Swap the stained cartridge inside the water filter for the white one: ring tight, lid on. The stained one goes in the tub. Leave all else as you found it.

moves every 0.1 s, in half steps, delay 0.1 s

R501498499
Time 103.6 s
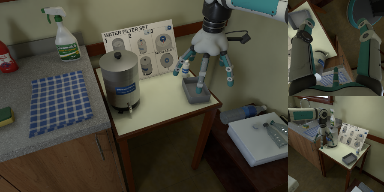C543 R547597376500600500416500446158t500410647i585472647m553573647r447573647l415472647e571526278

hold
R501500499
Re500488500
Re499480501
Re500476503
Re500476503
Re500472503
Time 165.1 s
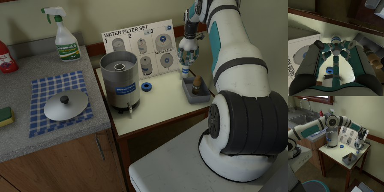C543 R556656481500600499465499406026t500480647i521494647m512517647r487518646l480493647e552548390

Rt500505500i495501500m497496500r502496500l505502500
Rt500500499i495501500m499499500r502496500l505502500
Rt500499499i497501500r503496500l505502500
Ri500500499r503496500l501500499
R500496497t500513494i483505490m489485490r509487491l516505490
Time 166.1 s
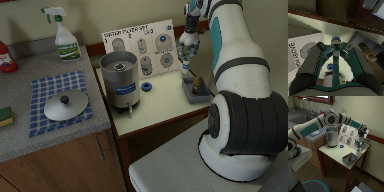C543 R557646481500600500463500407015t500485646i515495646m509514647r491512646l486495646e552543388

R499386496500506500500t500528479i462512467m477467466r522470468l537512467
R488386492500506500500t500529478i461512465m476466464r523469466l538513465
R474390483500506500500
R452404471499506501500
R433420461497506500500
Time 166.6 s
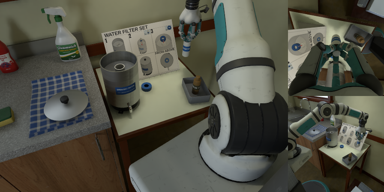C543 R553617479500600501458501409015t500486645i515496646m509514646r491512646l487496646e550528381

R418434453499506499500
R413444450500506500500
R410450447500506500500
R411452449499506501500
R411450449499506501500
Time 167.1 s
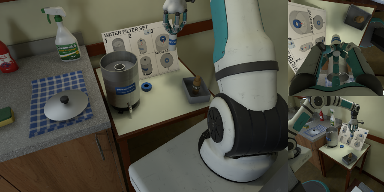C543 R531601466500600500453500412015t500486645i515496646m509514646r491512646l487496646e541513369

R411450449500506500500
R410454447500506500500
R409458446499506501500
R409466446499506501500
R406472446
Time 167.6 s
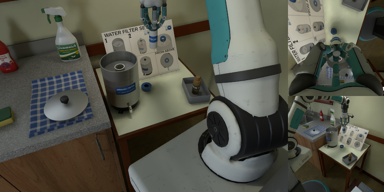C543 R506590453500600500448500414015t500486645i515496646m509514646r491512646l487496646e533503358

R403482446499504501500
R403488446499506501500
R404494444500506500500m477465463r523470467l537514465
R406500446500506500500
R418520453499506501500
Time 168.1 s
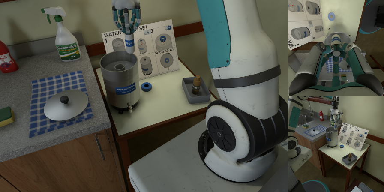C543 R480586438501600500444501417015t500486645i515496646m509514646r491512646l487496646e525500350

R436542464499506501500
R467550479
R492546491501502501500
R504536499
R504526499
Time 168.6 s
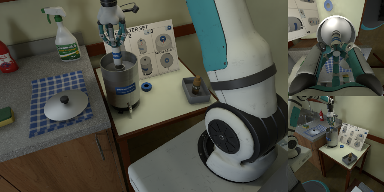C543 R468597432500600500441500419015t500486645i515496646m509514646r491513646l487496646e519501349

R503520500
R503518500
R504512499
hold
hold
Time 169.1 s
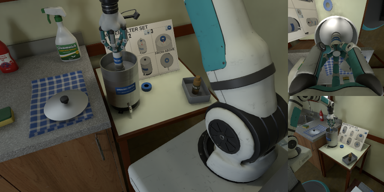C543 R469603432500600500441500419015t500486645i515496646m509514646r491513646l487496646e518503351

hold
hold
Rt499529478m476465463r523470467l537514466
R504496502
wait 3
R501510499
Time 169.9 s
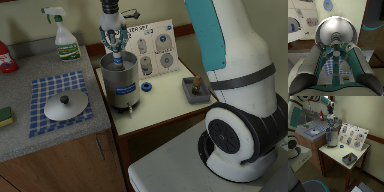C543 R469602432500600500441500419015t500486645i515496646m509514646r491513646l487496646e519503351

R501524499
R504540499
R504550499
R503556497
R503554497
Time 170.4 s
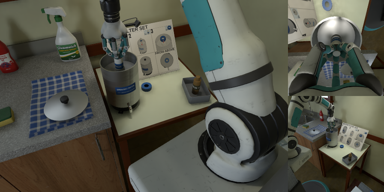C543 R469612432500600500441500419015t500486645i515496646m509514646r491513646l487496646e517505353

R501544499
R504536499t499528479i464511469m477467466r522472472l534513470
R504526499t499523484i469509476m480472474r518477479l528511478
R503518497t499520487i473508481m483475478r516481483l524510482
R501508499t499518489i476507484m485477482r514484487l521509486
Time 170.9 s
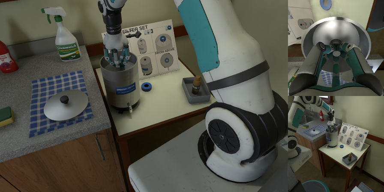C543 R469623432500600500441500419015t500486645i515496646m509514646r491513646l486496646e515508357

Rt499516490i478506486m486479484r513485488l519508487
Rt499515491i480506487m487480485r512487489l517508488
Rt499514491i481505488m487481486r511488490l516507489
Rt499511494i486504492m491486490r508491493l512506492
Rt500504498i495501498m497495497r503497498l505502498
R501498499t500499500i501500500m500499500r500499500l501500500
Rm501500500r499500500l500499500
Rt500499500l499500500
Ri500500499m500500499r500501499
Rt500498499i502499499m501502499r499502499l497500499
Rt500493499i507498499m504506499r496506499l492498499
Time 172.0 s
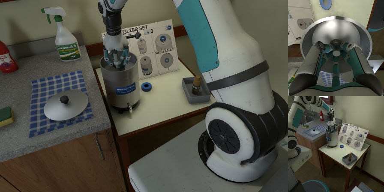C543 R469623432500600500441500419020t500483646i518495647m511516647r489515646l484495647e515509357

Rt500488500i510496500m506508500r495508501l489496500
Rt500491501i507497501m505505501r496506501l492497501
Rt500496501m502502501r498503501
R504492499500502500500t500498500i502499500m502502500r498502500l497499500
R504476499500504500500t500495500i505498500m503504500r496505500l495498500
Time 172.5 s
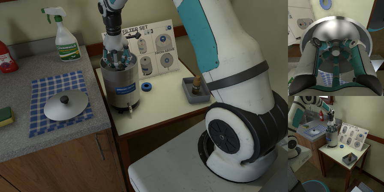C543 R469623432500600500441500419039t500472646i526492647m516522647r485522646l474492647e515509357

R506454500500506500500t500492500i508497500m505507500r494507500l492497500
R512428508500510500500t500489500i510497500m506509500r493509500l490496500
R530422518499514501500t500489500i511497500m507509500r493509500l489496500
R559446538499516501500t500490500i510497500m506508500r494509500l490496500
R584478553500516500500r496506500
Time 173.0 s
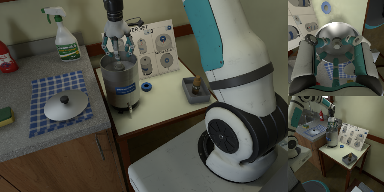C543 R473609435500600500434500425064t500460646i537488646m523532647r477532646l463488647e518505354

R595496561500514500500
R595500561500514500500
R594504560500514500500
R586518554501514499500
R570550546501512499500
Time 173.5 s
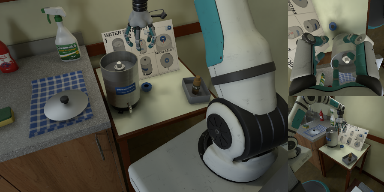C543 R497608451499600500424499434074t500455646i543486647m526536647r474536646l458486647e527507360

R547580533500508500500
R519598518500504500500
R500606503501502499500
R492608497
R490608495
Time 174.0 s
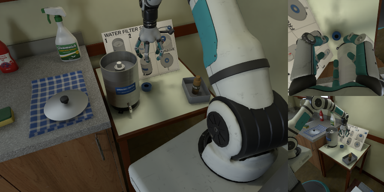C543 R505632457500600499421500439074t500455646i543486647m526536647r474536646l457486647e529517371

R490608498
R490606498
R490604498
R492592497
R494566497
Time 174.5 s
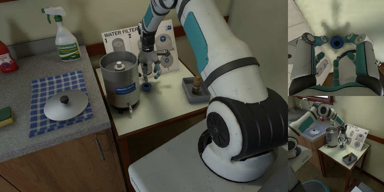C543 R502661457500600499421500439074t500455646i543486647m526536647r474536646l457486647e525532380

R497538497
R500514497
R500502500
hold
hold
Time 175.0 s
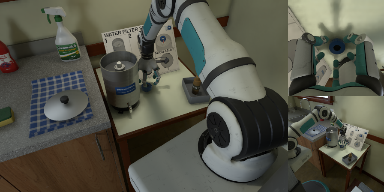C543 R501669457500600500421500439074t500455646i543486647m526536647r474536646l457486647e523539383

hold
R496508496i499500500m499499500l501501500
R490520493t500501500i498501500m498497499r501498500l502501500
R489532491t500507499i490503498m494491497r506492498l510504498
R492536494t500502500i497501500m499498500r501498500l502501500
R496534496t500504500i496501500m498497500r502497500l504501500
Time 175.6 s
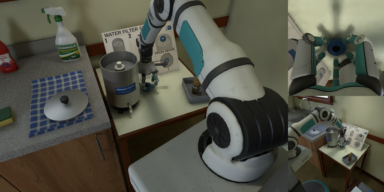C543 R499674456500600500421500439065t500458646i538488646m523531645r476533646l462488646e522542384

R500528497t500503501i497501501m499498501r501498501l503501501
R501514499r502497501
Rt500504500i496501500m498497500r502497500l504501500
Rt500505500i495501500m497497500r503496500l505502500
Rt500505500i495502500m497497500r503496500l505502500
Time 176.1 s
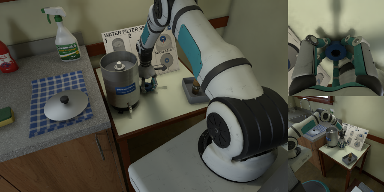C543 R499679456500600500421500439057t500463647i534489647m521529646r478530647l466489647e521546385

Rt500502500i500500499m500501500l501500500
Rt500507497i490503496m495492497r505493497l510503496
Rt500519491i473508486m484478487r516479487l527508486
Rt500530484i460512475m476467475r524467475l540512474
Rt500531483i458513472m475465472r525465472l543513471
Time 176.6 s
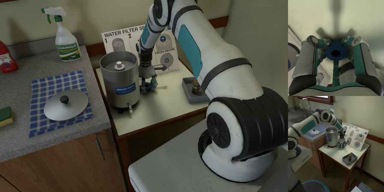C543 R499679456500600500421500439051t500466646i532490646m520527646r480527646l468490646e521546385

Rm475466473l542512472
R501496499r524466474
R504482499m476467474
R508462500i460513473
R514430503500496500500
R518404505500490500500
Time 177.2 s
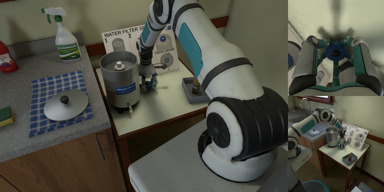C543 R499675456500600500421500439050t500467646i531490646m519526645r481527646l468490646e522543384

R518390505500480500500
R514388501500474500500
R508386500500468500500
R506384500497462500500
R507384499497460500500
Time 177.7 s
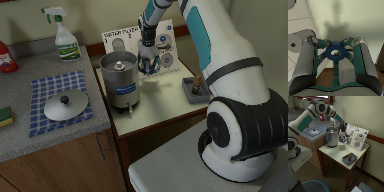C543 R503648457500600501434500425050t500467646i531490646m519526645r481527646l468490646e526525377

R507386499500462500500
R503390497500462500500
R497394494499462499500
R484410485499462499500
R467430473500462500500
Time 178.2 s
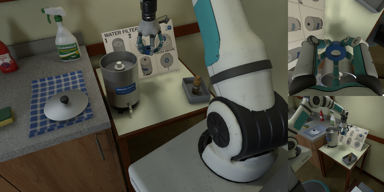C543 R503616456500600500468500405050t500467646i531490646m519526645r481527646l468490646e529511365

R446456460499462501500
R428476449499462501500
R416490439500462500500
R410496436500462500500
R409498434500462500500r524466473l542511472
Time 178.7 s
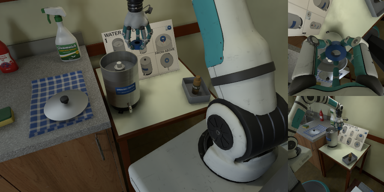C543 R488607445500600500500500400050t500467646i531490646m519526645r481527646l468490646e525506358

R414504440500462500500
R439526455499464501500
R468548475499468501500
R490550490499480501500
R500536497
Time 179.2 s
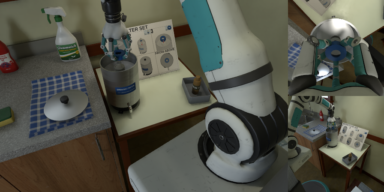C543 R469613432500600500533500406050t500467646i531490646m519526645r480527645l468490646e517506354

R504526499501498501500
R504522499
R503522500
R503524500
R503524500
